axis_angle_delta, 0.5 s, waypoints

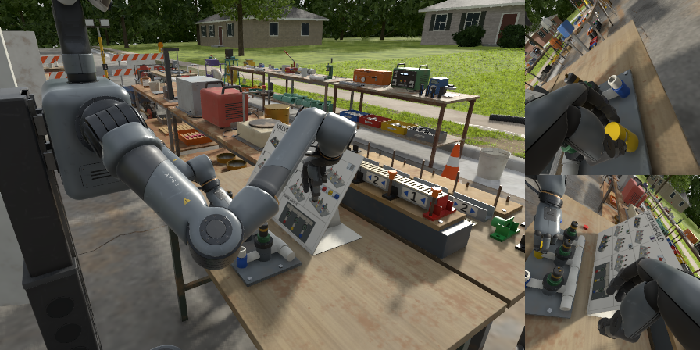R 524 -299 277, 0 0 -100, 42 91 0, 37, tips 16 20 123, 26 74 124, 6 74 125, -13 40 66. L 368 -46 77, 2 -1 -100, -31 95 -2, 26, tips 17 -24 123, 25 -66 125, 6 -68 124, -14 -43 56. Base. Camera -14 -903 665, 49 78 -39, 85 -53 0

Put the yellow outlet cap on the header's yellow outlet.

right position: 0.0 0.0 0.0; gripper: 3.8; thumb: -0.1 0.0 0.0; index: 0.0 0.0 0.1; middle: 0.0 0.0 0.0; ring: 0.0 0.0 0.0
left position: 0.0 0.1 -0.3; rotation: 0.00 -0.01 1.00 0.7; gripper: 3.4; thumb: 0.0 0.5 0.0; index: 0.0 -0.5 0.0; middle: 0.0 -0.5 0.0; ring: 0.0 0.0 0.0
